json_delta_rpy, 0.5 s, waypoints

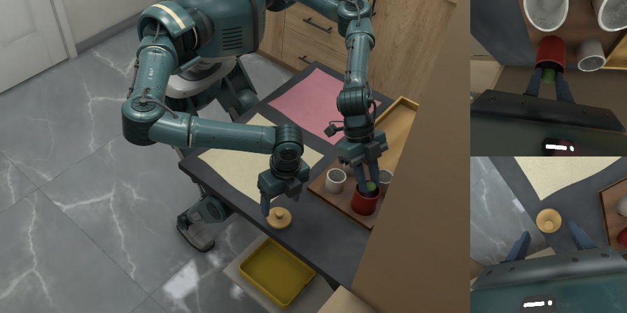R 494 -284 71, 0 -1 -100, 27 96 -1, 76. L 623 -113 99, 48 -14 -86, 27 96 0, 27. Base. Camera 889 -865 1001, -46 49 -74, 73 68 0

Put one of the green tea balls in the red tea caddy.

{"left": {"position": {"x": -0.1, "y": 0.3, "z": 0.2}, "rotation": {"roll": 0.0, "pitch": 0.8, "yaw": 0.4}, "grip": 0.40}, "base": {"forward": 0.2, "left": 0.1, "turn_left": 0.0}}
